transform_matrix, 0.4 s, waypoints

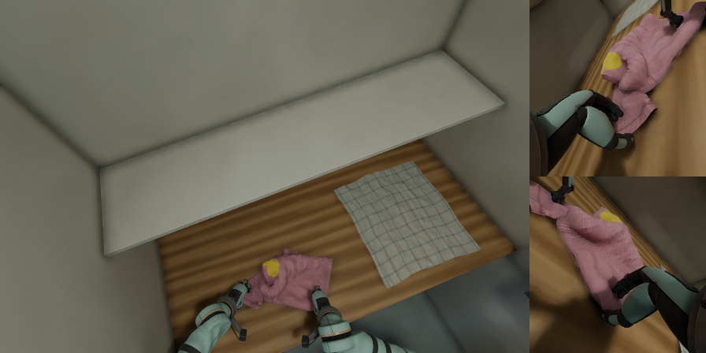R 413 -71 15, 0 0 -100, 95 -32 0, 32, tips 13 17 104, 18 62 106, 3 62 105. L 542 127 15, 0 0 -100, -66 75 0, 32, tips 13 -17 104, 18 -61 105, 4 -62 105. Base. Camera 333 36 1003, 50 -15 -85, -45 -88 -11
right matrix: 0.317 0.948 -0.003 0.413 0.948 -0.317 0.003 -0.071 0.002 -0.004 -1.000 0.015; gripper: 0.032; thumb: 0.013 0.017 0.104; index: 0.018 0.062 0.106; middle: 0.003 0.062 0.105
left matrix: -0.751 -0.660 0.002 0.542 -0.660 0.751 -0.004 0.127 0.001 -0.004 -1.000 0.015; gripper: 0.032; thumb: 0.013 -0.017 0.104; index: 0.018 -0.061 0.105; middle: 0.004 -0.062 0.105
base: 0.000 0.000 0.000

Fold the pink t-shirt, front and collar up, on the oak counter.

right matrix: 0.317 0.948 -0.004 0.412 0.948 -0.317 0.004 -0.071 0.002 -0.005 -1.000 0.013
left matrix: -0.751 -0.660 0.003 0.542 -0.660 0.751 -0.004 0.127 0.001 -0.005 -1.000 0.014; index: 0.018 -0.062 0.105
